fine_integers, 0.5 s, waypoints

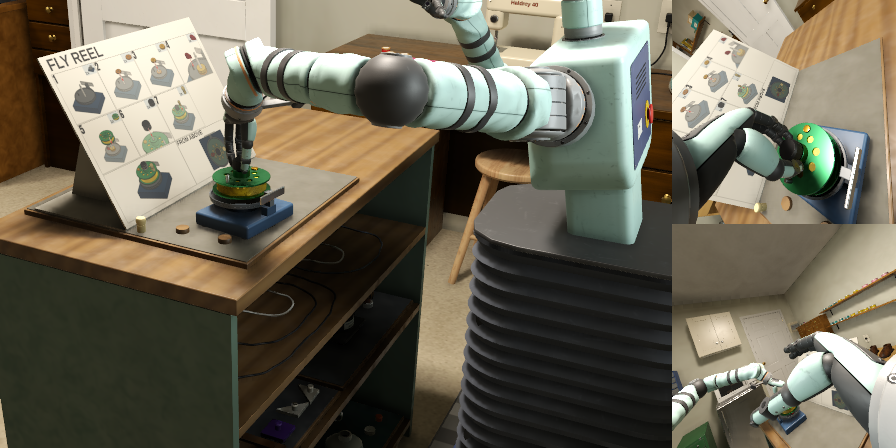R 383 -82 332, -33 93 -14, 85 36 40, 81, tips 13 -10 103, 18 89 104, 3 90 105. L 535 321 116, -1 1 -100, -76 65 2, 28, tips 12 -19 105, 21 -60 105, 6 -59 106. Camera -154 1488 601, 37 -84 -40, -91 -42 3
38320,-8189,33202,-7441,-17141,-11897,8060,1259,-1032,10331,1784,8896,10429,338,8961,10529,53488,32058,11592,13099,-28513,-233,2777,1218,-1909,10452,2065,-5971,10521,580,-5922,10610

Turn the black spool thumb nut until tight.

38376,-8198,33176,-7440,-17146,-11906,8060,1258,-1032,10331,1784,8896,10429,337,8961,10529,53540,31959,11704,25704,-17956,-22,3362,1311,-1584,10452,2057,-6150,10518,580,-6143,10613
